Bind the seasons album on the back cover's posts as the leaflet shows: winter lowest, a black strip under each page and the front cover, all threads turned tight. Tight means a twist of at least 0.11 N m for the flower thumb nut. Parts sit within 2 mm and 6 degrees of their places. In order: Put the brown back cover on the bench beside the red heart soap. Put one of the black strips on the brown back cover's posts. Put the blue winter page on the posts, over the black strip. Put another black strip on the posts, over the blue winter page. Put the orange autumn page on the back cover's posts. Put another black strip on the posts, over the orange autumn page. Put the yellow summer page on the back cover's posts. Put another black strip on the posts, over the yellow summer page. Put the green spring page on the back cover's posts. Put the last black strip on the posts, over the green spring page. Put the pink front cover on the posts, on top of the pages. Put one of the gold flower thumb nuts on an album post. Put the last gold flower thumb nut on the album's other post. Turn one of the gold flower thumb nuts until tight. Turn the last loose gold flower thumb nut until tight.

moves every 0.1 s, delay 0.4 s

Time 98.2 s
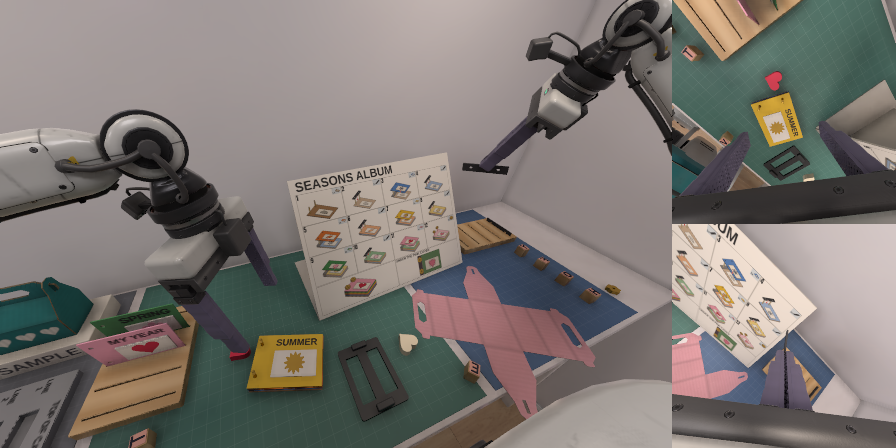C536 R580548375477588541549474583002e618538295 L468581307523597497516499599106e398522257 E474536

R434499466515470504500 L504472508500507489500
R434499465515469504500 L504471507500507490500
R436501464514469503500 L504471507500507490500
R438503462512469503500 L504471508500507490500
R441505461510470502500 L504472507500507490500
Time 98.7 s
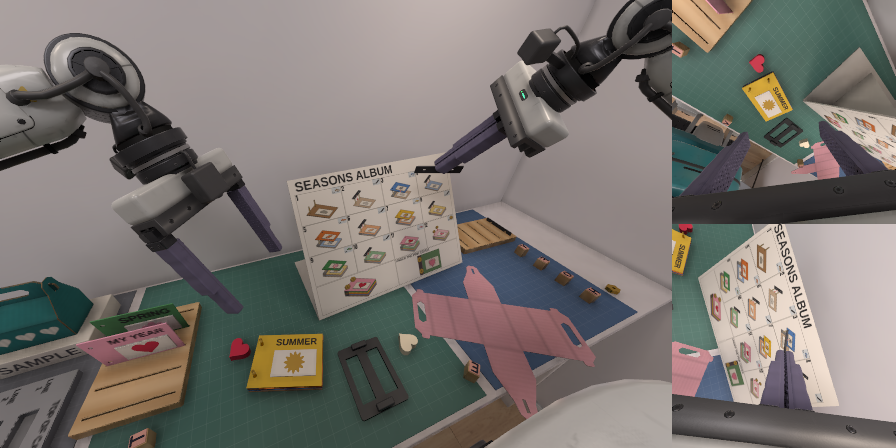C536 R546543358453575546502449586002e623537287 L470565311541591493528495596106e399522258 E474536

R445507460508470501500 L505474506500507490500
R448508459507471501500e476513533 L508482505500506492500
R451509458506471500500e472512534 L512492503500504493500
R457509461505473500500e466513534 L512501500500502496500
R463508466504477499500e466513531 L509507498500501498500
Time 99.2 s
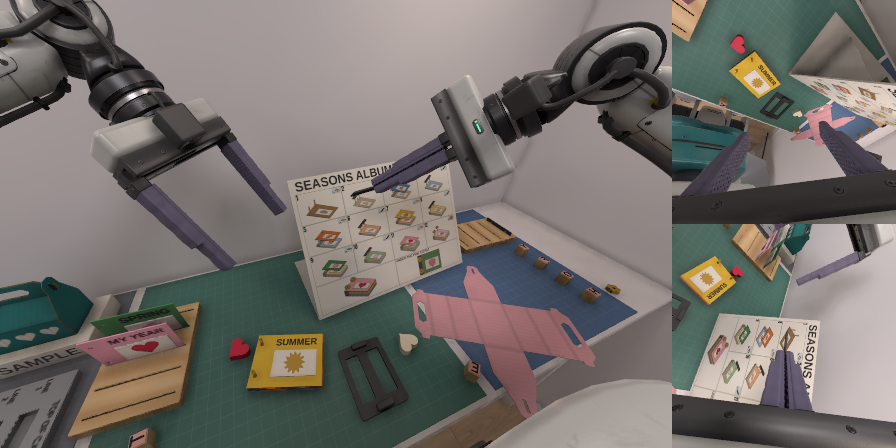C536 R513544338428563529462430560002e620539292 L472549315556581486540489591106e404521261 E474536

R474507476503484499500 L507507498
R484504486502490500500 L504504499
R493501493 L502502500
R498500498
hold
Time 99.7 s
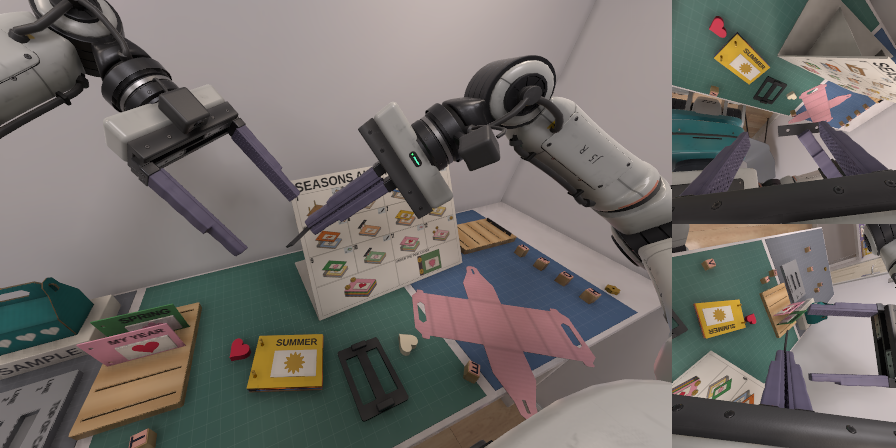C536 R488549317422563497439425526002e604546310 L477545316563575481545484588106e408522264 E474536

hold
L504505498
L509510497
L511512497500500501500
L510510497500500501478
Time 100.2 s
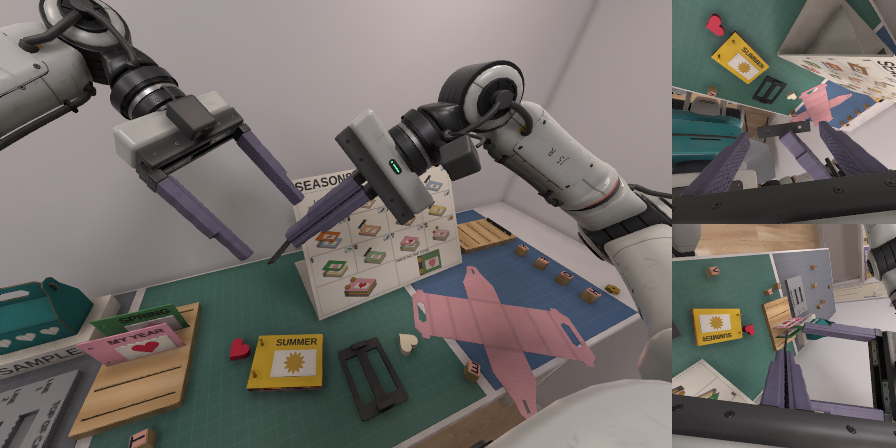C536 R483550313423563491437425519002e599547313 L478546316563575481545484588106e408523264 E474536

L507506498
hold
L500501500
hold
R500500500
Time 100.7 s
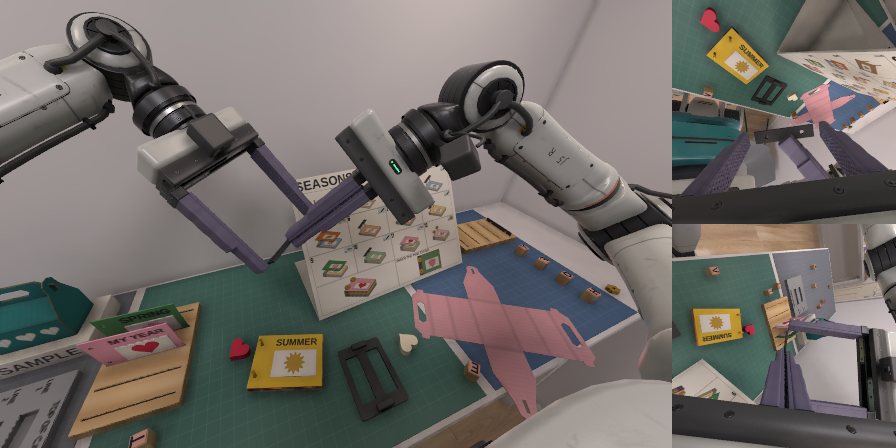C536 R483550313423563491437425519002e599547313 L483551314563576481545485588106e407525264 E474536

hold
hold
hold
R500500500501500500522
hold
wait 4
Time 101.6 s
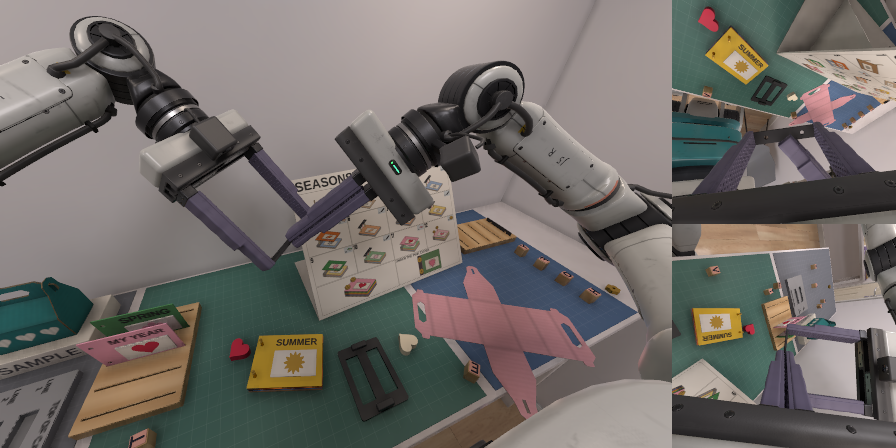C536 R483550313423563491437425519002e599547313 L483552314563576481545484588089e407526264 E474536

R501499500500500500476 L498502500
R502498500 L493507499500499501500
R504496501 L490515496500497504500
R507494501 L490524493500493510500
R511491501 L490532491500489516500
R514488502 L488539489500485520500
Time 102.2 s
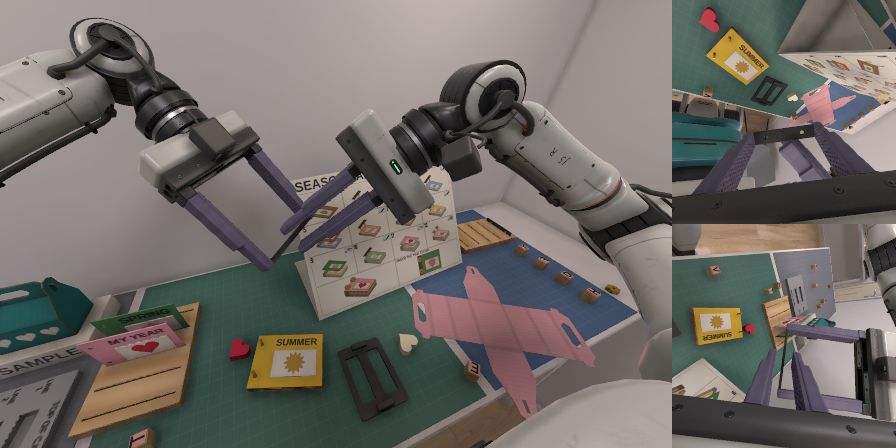C536 R484550313423563492437425519024e599547313 L482552314563576481545485588089e407526264 E474536

R516486502 L486545486500484523500
R516483502 L485546485500483524500
R516481502 L485545485500483524500
R513481502 L485544486500484523500
R511484501 L487543488500486520500
